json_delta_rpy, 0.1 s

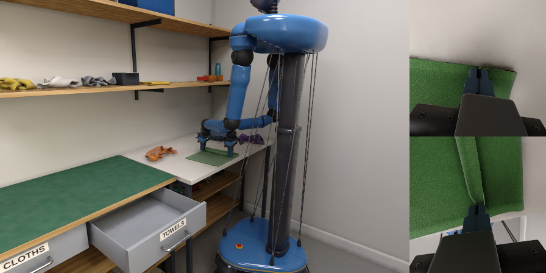R 270 -6 830, 14 -19 -97, 5 -98 20, 4. L 507 6 829, 33 -22 -92, 6 -97 25, 5. Base. Camera -592 1381 1383, 60 -76 -25, -79 -62 1

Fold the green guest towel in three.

{"right": {"position": {"x": -0.1, "y": 1.0, "z": -0.1}, "grip": 0.23}, "left": {"grip": 0.24}}
